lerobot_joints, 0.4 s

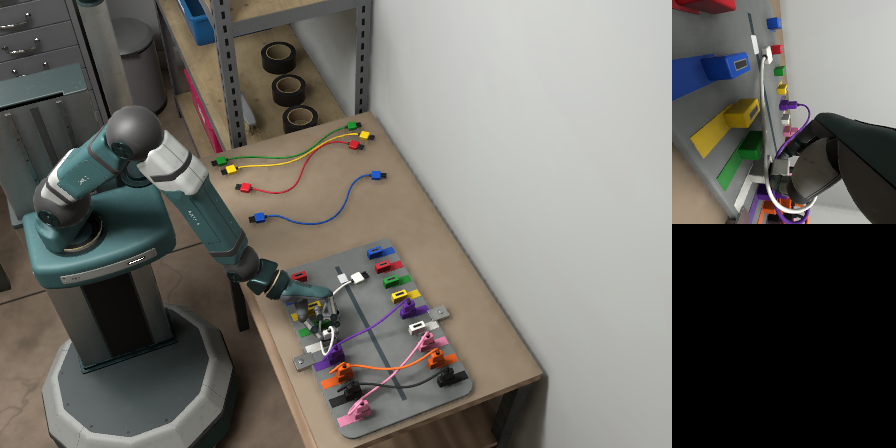R joints -49 35 122 -38 -50, 455 434 49, 69 9 -72, 4 99 16, 9, tips 9 32 123, 15 65 126, 7 45 63. Torso joints 563. Base. Camera 1272 120 1434, -60 25 -76, 38 92 0
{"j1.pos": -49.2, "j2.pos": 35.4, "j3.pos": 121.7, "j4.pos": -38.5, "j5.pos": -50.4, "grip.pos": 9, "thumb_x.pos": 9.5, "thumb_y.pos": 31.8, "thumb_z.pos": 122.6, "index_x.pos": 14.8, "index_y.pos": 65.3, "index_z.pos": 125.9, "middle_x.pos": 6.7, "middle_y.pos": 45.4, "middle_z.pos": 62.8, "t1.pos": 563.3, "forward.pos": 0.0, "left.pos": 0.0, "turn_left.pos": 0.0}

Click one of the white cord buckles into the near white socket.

{"j1.pos": -49.2, "j2.pos": 37.8, "j3.pos": 120.8, "j4.pos": -39.7, "j5.pos": -49.9, "grip.pos": 0, "thumb_x.pos": 18.1, "thumb_y.pos": 59.8, "thumb_z.pos": 112.4, "index_x.pos": 21.8, "index_y.pos": 31.2, "index_z.pos": 110.9, "middle_x.pos": 6.7, "middle_y.pos": 45.4, "middle_z.pos": 62.9, "t1.pos": 562.3, "forward.pos": 0.0, "left.pos": 0.0, "turn_left.pos": 0.0}
